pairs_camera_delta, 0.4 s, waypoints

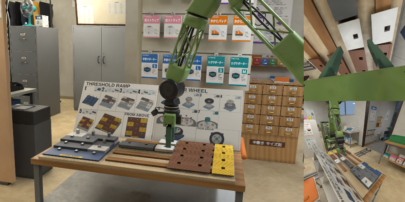R 79 185 1326, -3 98 19, 23 -18 96, 70. Base. Camera 478, 3 -98 -19

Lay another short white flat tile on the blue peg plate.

position x=-1 y=+21 z=+3 rotation rx=-0.3 ry=+0.1 rz=-0.4
